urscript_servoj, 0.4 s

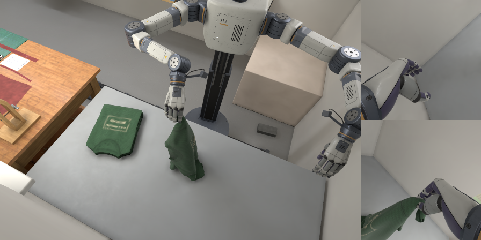R joints 87 39 -80 98 46 -64 56, 679 -120 520, 30 6 -95, 94 17 30, 1, tips 14 35 125, 21 51 126, 3 52 126, -13 47 122, -28 49 109. L joints 93 62 -93 63 110 -46 -26, 688 473 466, 16 -5 -99, -93 33 -17, 64, tips 15 -7 124, 21 -86 125, 4 -87 126, -12 -87 122, -28 -89 109. Torso joints 933. Base. Camera 1175 -4 1299, -53 -12 -84, -27 96 4
servoj([1.5262, 0.6846, -1.3920, 1.7182, 0.8074, -1.1088, 0.9772]) # right
rq_move(251) # right
set_thumb([0.014, 0.035, 0.125]) # right
set_index([0.021, 0.051, 0.126]) # right
set_middle([0.003, 0.052, 0.126]) # right
set_ring([-0.013, 0.047, 0.122]) # right
set_little([-0.028, 0.049, 0.109]) # right
servoj([1.6173, 1.0894, -1.6236, 1.1060, 1.9221, -0.8089, -0.4599]) # left
rq_move(84) # left
set_thumb([0.015, -0.007, 0.124]) # left
set_index([0.021, -0.086, 0.125]) # left
set_middle([0.004, -0.087, 0.126]) # left
set_ring([-0.012, -0.087, 0.122]) # left
set_little([-0.028, -0.089, 0.109]) # left
set_torso([0.933])
set_base([0.000, 0.000, 0.0000])

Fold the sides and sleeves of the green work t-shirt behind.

servoj([1.4256, 0.8027, -1.4056, 1.7523, 0.7849, -1.0141, 0.9384]) # right
rq_move(255) # right
set_thumb([0.021, 0.079, 0.101]) # right
set_index([0.018, 0.026, 0.113]) # right
set_middle([0.005, 0.039, 0.119]) # right
set_little([-0.027, 0.049, 0.109]) # right
set_thumb([0.015, -0.006, 0.124]) # left
set_middle([0.004, -0.087, 0.125]) # left
set_base([0.000, 0.000, 0.0002])
